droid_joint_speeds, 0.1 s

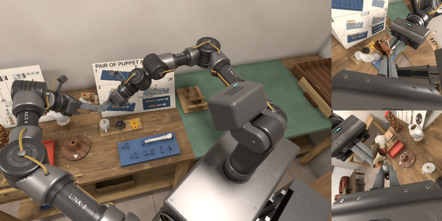R joints 90 27 -92 101 -30 -6 -47, 608 32 293, 34 79 -51, 57 -61 -55, 13. L joints 102 17 -102 56 -61 60 65, 620 59 319, -27 -72 -63, -93 2 37, 2. Torso joints 739. Base. Camera 49 292 1047, 38 -47 -80, -73 -68 5

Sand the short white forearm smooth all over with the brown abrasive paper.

[-0.01, 0.07, 0.01, 0.04, 0.02, 0.02, -0.02, 1.00, 0.07, -0.15, -0.01, -0.13, -0.02, 0.05, 0.06, 1.00, -0.001, 0.000, 0.000, 0.00]
